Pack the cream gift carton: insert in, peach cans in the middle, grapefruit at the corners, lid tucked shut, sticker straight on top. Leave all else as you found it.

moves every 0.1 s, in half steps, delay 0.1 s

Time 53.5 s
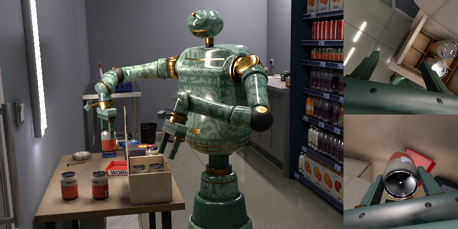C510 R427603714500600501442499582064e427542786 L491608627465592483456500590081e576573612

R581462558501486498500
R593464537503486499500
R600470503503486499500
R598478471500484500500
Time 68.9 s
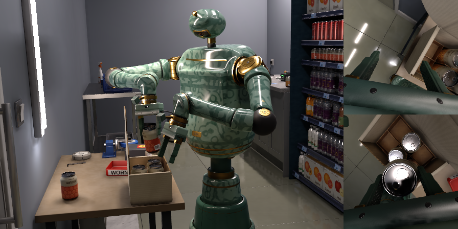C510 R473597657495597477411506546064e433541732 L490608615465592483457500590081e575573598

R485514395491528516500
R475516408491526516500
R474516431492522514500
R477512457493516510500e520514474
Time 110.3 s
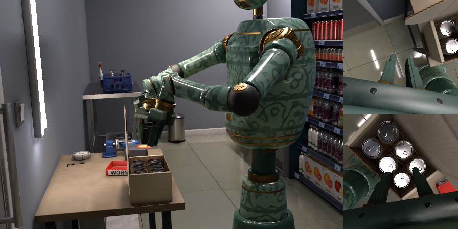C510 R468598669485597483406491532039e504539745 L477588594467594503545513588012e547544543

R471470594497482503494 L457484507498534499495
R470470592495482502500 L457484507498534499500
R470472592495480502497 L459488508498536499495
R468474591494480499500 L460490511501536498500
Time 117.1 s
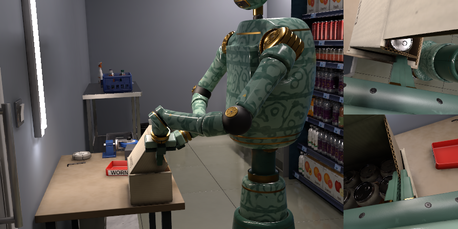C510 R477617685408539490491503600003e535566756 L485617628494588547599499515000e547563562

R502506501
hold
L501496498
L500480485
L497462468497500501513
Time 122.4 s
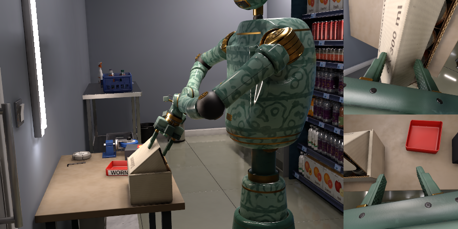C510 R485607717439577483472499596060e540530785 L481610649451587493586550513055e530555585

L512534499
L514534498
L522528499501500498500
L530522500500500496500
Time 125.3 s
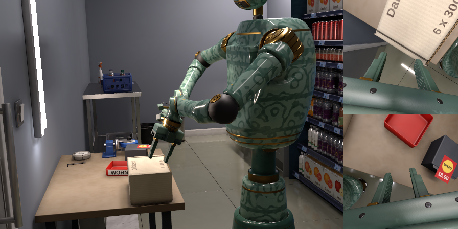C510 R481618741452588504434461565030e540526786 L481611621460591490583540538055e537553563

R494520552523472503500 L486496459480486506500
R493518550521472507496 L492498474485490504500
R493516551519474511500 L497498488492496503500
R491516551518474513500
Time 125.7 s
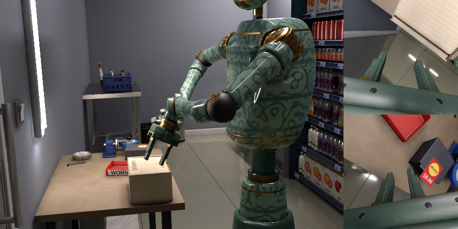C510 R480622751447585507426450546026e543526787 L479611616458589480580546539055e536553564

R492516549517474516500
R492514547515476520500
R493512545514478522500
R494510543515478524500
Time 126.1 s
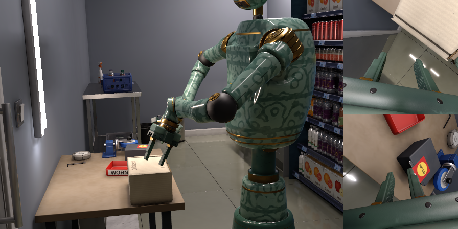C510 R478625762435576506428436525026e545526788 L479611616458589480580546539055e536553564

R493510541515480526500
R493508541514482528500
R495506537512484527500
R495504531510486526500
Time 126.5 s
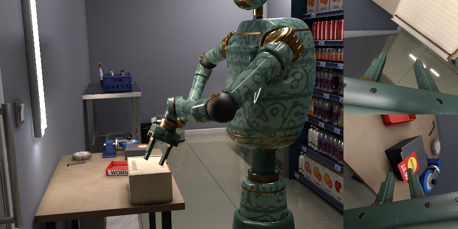C510 R476627770421561503440421508026e547529788 L479611616458589480580546539055e536553564

R497504523508488521500
R498502514506492516500
R499500506
R499498502501500503500
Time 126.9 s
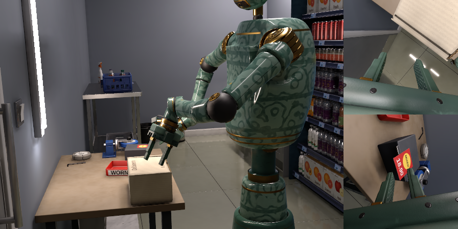C510 R476628774414551500449414501026e547533787 L479611616458589480580546539055e536553564

hold
hold
R490516502501500503500e487516490
R481530504
R468528503501500503500
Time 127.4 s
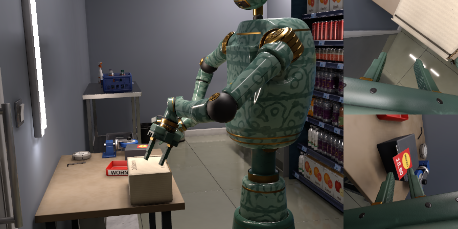C510 R474630774413549500451413500026e545536785 L479611616458589480580546539055e536553564

R462516503
R465506500
R474500499
R487498501
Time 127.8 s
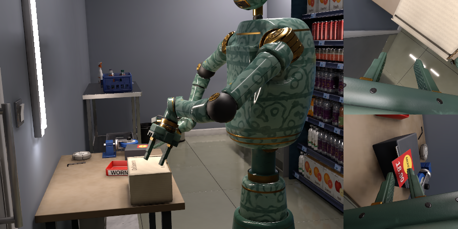C510 R466633775413549501451413500026e542540782 L479611616458589480580546539055e536553564

R496498500
hold
R500498500500500500474
hold
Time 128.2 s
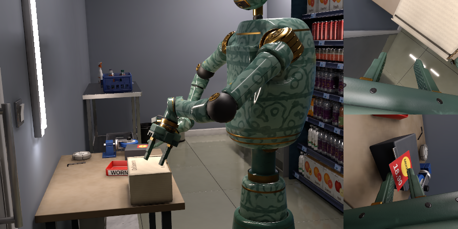C510 R465633775413549501451413500026e542540782 L479611616458589480580546539055e536553564

hold
hold
hold
hold
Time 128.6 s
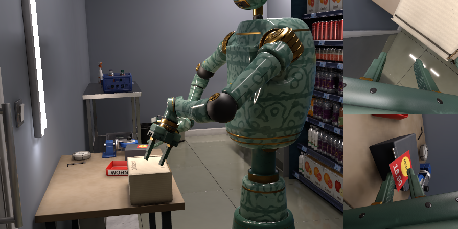C510 R465633775413549501451413500015e542540782 L479611616458589480580546539055e536553564

hold
hold
hold
hold
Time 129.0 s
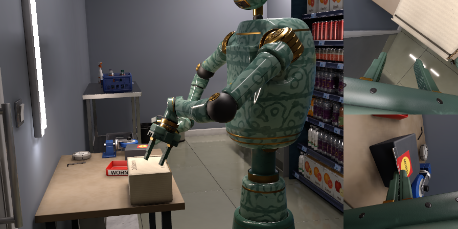C510 R465633775413549501451413500000e542540782 L479611616458589480580546539055e536553564

R501484498
R501468498
R503458499
R502454495500498500500
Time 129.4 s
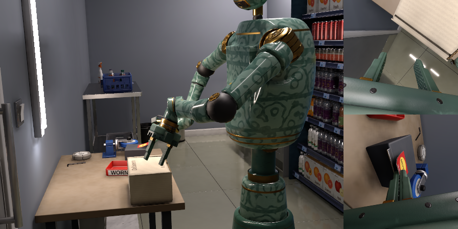C510 R465627775413549501451413500000e543535785 L479611616458589480580546539055e536553564

R503450469500496500500
R504446441498496499500
R506448417499494497500
R508454403
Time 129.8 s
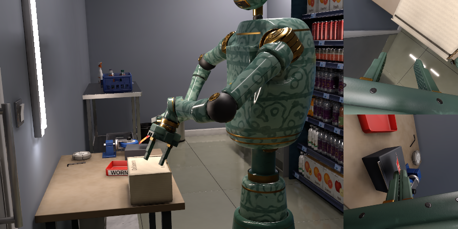C510 R466616763414550498450414499000e546528788 L479611616458589480580546539055e536553564

R508460398500496500500
R509466395499496502500
R509472397499496502500e476520485
R511476396500496500500e470524480
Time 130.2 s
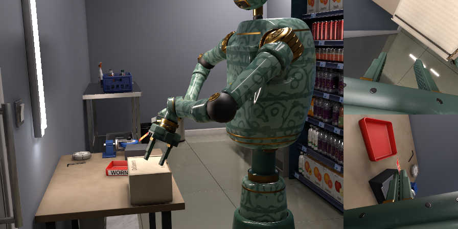C510 R469609741414550496450414498000e543530786 L479611616458589480580546539055e536553564

R510478393
R510482393500496500500
R510488393
R510490393497496501500
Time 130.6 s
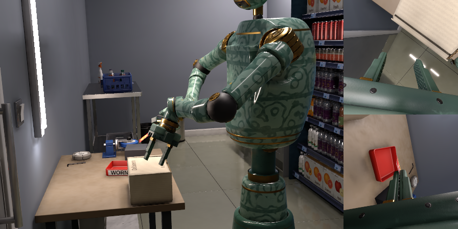C510 R471605717414551494449414496000e536539779 L479611616458589480580546539055e536553564

R510492393e463556446
R512496394499498502500e460558436
R512500394500496500500
R511502391
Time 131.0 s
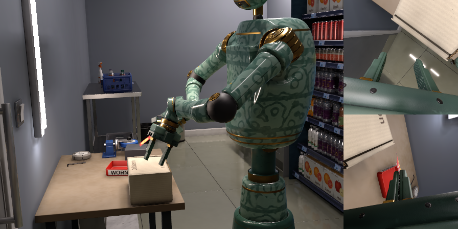C510 R473605694414550492450414495000e528552766 L479611616458589480580546539055e536553564

R511502391500498500500
R512502394500496500500e480552412
R511502396e482542413
R511498402499496502500e488536414
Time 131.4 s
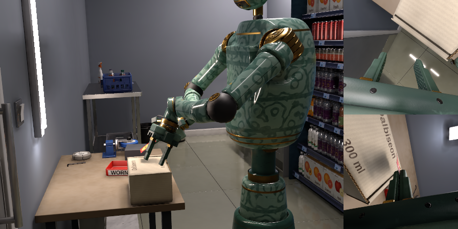C510 R475605670414551490450414494000e524564746 L479611616458589480580546539055e536553564

R510496423
R506496446500498500500
R503498473
hold
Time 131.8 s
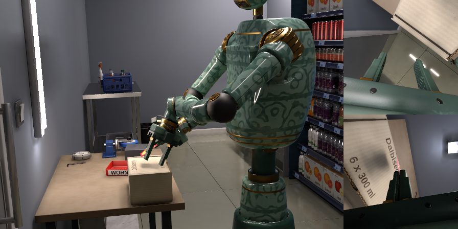C510 R477605657414550489450414493000e523569735 L479611616458589480580546539055e536553564

hold
hold
hold
R493518501
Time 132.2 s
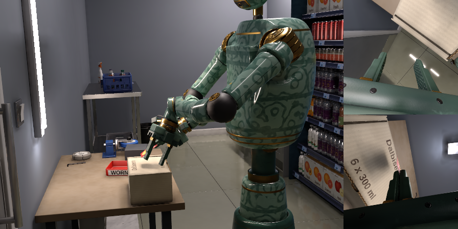C510 R477605657414550489450414493000e523569735 L479611616458589480580546539055e536553564

R488538503
R488542503
R492540503
R502534501e501502494
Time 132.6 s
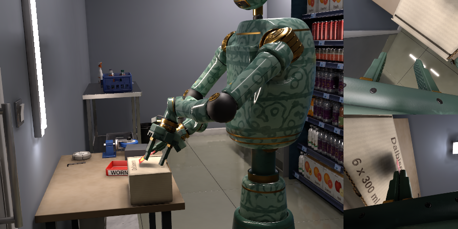C510 R474614658414550489450413493000e523569734 L479611616458589480580546539055e536553564

R511528500e502504495
R511522500e504506495
R508520501500500500510e506506496
R504510502500500500509e503502497
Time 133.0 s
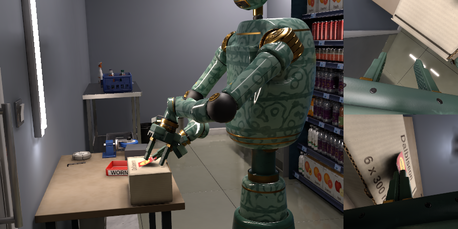C510 R476619658414550489450413493009e524570733 L479611616458589480580546539055e536553564

hold
R502500501
R504500502
R514498502
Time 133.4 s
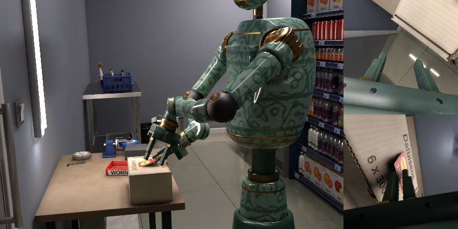C510 R476619658414550489450413493009e524570733 L479611616458589480580546539055e536553564

R527496503
R535494505
R535494505499502497500
R523496503500502491500
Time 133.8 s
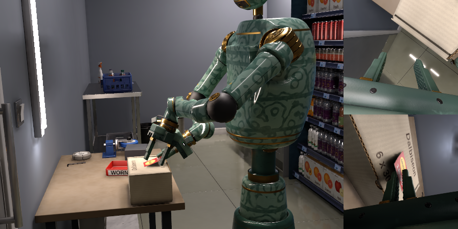C510 R483619659415551489449414494009e528572735 L479611616458589480580546539055e536553564

R504494500502500486500
R495494498504498482500
R490494498503500479500e479486502
R492494499503500479500e478484499
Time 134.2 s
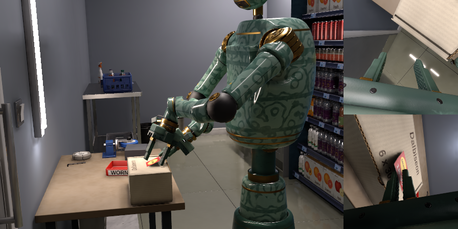C510 R482617659422562490439421492009e526570736 L479611616458589480580546539055e536553564

R489494500502500481503
R478500499502500486503
R469506497502500490490
R471516496
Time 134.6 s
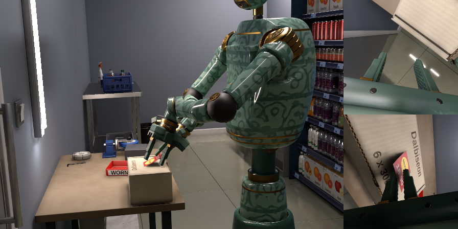C510 R478618659429570491430429491010e522568735 L479611616458589480580546539055e536553564

R482522496
R492514499
R498502499
hold
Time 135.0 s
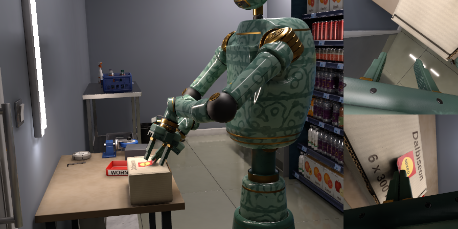C510 R475621658430571491430429491000e521567734 L479611616458589480580546539055e536553564

hold
hold
hold
R502504501
R502508501
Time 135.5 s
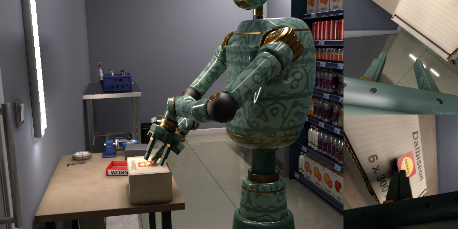C510 R475621658430571491430429491000e521567733 L479611616458589480580546539055e536553564

R500510500
R500508500
R500506500
hold
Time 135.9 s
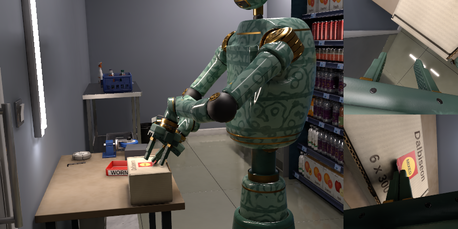C510 R475622658429570491430429491000e521568733 L479611616458589480580546539055e536553564

hold
R498496499
R492488499
R473488497
R457496494
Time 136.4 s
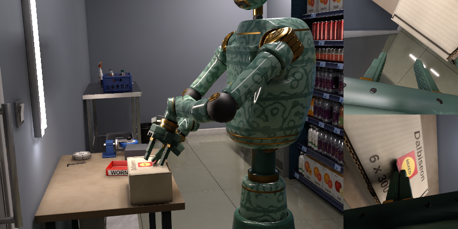C510 R474621658430571491430429491000e520567733 L479611616458589480580546539055e536553564

R468508494
R487512499
R500510500
hold
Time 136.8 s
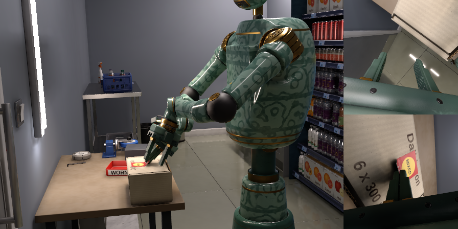C510 R469622657429570491430429491000e519566731 L479610616458589480580546539055e536553564

R496500500
R489492500
R470490498e480484496
R458496497
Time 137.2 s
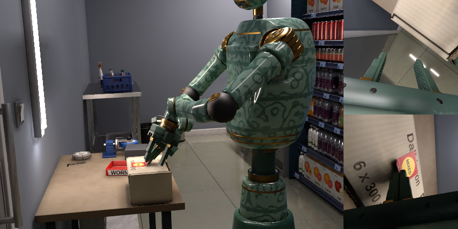C510 R466621657430571491430429491000e517565731 L479611616458589480580546539055e536553564

R469508495
R488514497
R500510500
hold
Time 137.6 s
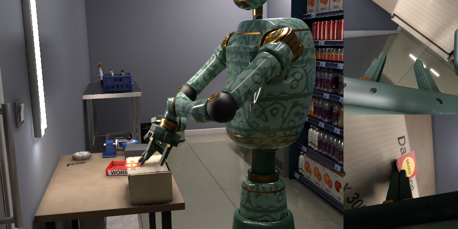C510 R462622656429570491430429491000e516564729 L479610616458589480579546539055e536553564

hold
R499488502
R503468503500500496515
R517442510498498495500
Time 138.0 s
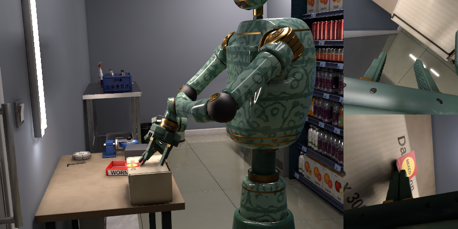C510 R462620657430571491430429491000e515563730 L479611616458589480580546539055e536553564

R538432519497498492535
R553434528496498489500e502482549
R562438534495498487521
R562442534495498487500
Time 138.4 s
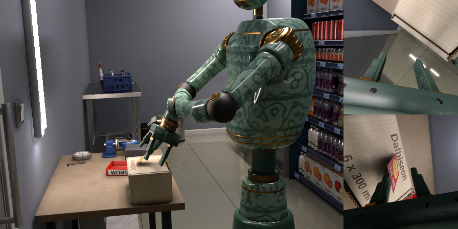C510 R471606661435575488425434492054e516559741 L479611616458589480580546539055e536553564

R559450530495496487509
R548458526496498489500
R534470517496500494500
R518484508
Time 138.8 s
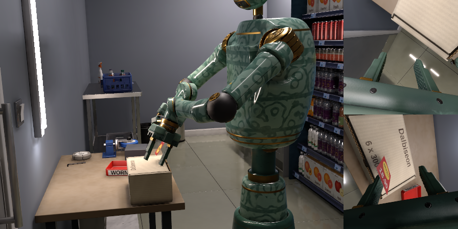C510 R482596667442580483420440493070e518557748 L479611616458589480580546539055e536553564

R505496502501500498500
hold
hold
R500498500500500500460
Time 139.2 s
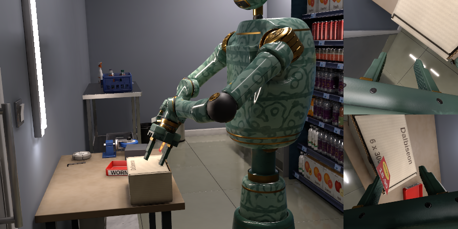C510 R483595668443580483420441493070e518557749 L479611616458589480580546539055e536553564

R500498500500500500460
R500500500500500500460
R500500500500500500470
hold
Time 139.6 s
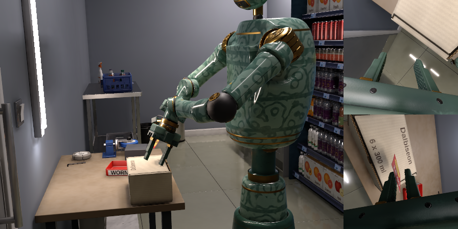C510 R483595668443580483420441493000e518557749 L479611616458589480580546539055e536553564

hold
R500500500499500502500
R498506495500500509500
R495512487502502516500
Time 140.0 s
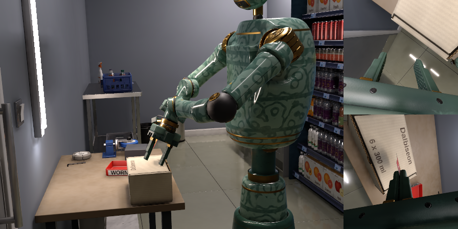C510 R483595668441579483420440493000e518558748 L479611616458589480580546539055e536553564

R492516483502504521500
R490518483500504524500
R490518483502502525500
R491518481502502525500
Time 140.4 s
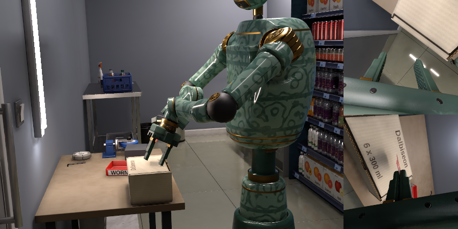C510 R481599664429569486431428494000e520563743 L479611616458589480580546539055e536553564

R493516482500504524500
R493518482500504524500
R494514484502502521500e500512476
R494512489502500516500
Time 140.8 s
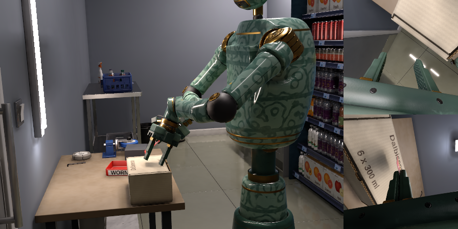C510 R479603659417554488446416494000e522567738 L479611616458589480580546539055e536553564

R496506494502500510500
hold
hold
hold
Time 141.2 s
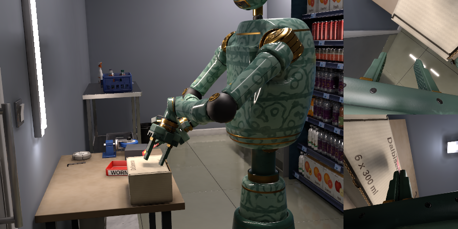C510 R478604659414550489450414493000e522567736 L479611616458589480580546539055e536553564

R490518498 L494502513508502497495
R477538497 L486504527516504494485
R476546496499498502500 L480506539521506492500
R482544496 L478504545526506490491
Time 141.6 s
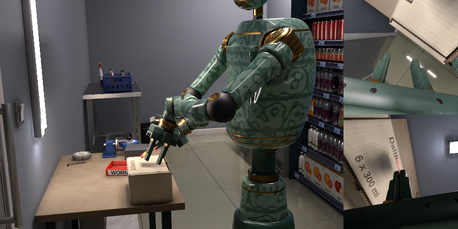C510 R475609658414550489450414493000e521567735 L477611620461591488582541541040e535553566

R496538500 L479504548528508491500
R508530501 L478504549528508491490
R513524501 L479504548528508491500
R509520500e500500496 L476502549530508491491
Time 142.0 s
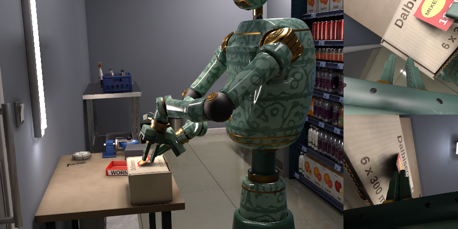C510 R474617658414550488451413493000e522569733 L472613630468594509587525543021e533553570

R504512500 L477502547528508491500
L477502547528508491494
L478504549528508491500
L479506552526506490495
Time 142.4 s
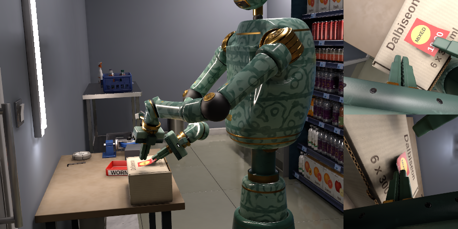C510 R475620658414550488451413493000e522569733 L466614642478591534591507541002e532554576

L485518554518504493500
L489528554510504498500
L494534548504502500500
L498532539
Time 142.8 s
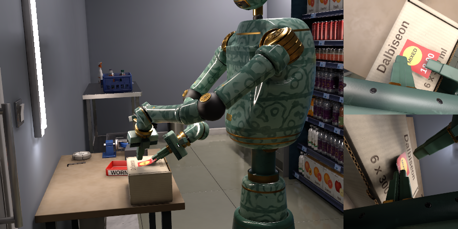C510 R475620658414550488451413493000e522569733 L463619654482588543592499539000e530556588

L499528522
L499520506
L502512501
hold
